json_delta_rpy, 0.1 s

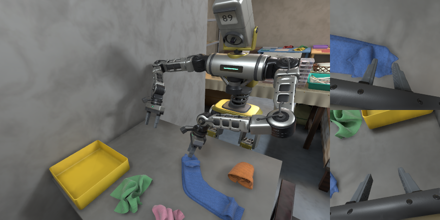R 436 -311 136, 50 4 -86, 7 -100 0, 60. L 409 -52 43, 23 -25 -94, -78 -62 -3, 34. Base. Camera 943 330 637, -63 -63 -45, -68 73 -8

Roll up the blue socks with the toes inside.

{}
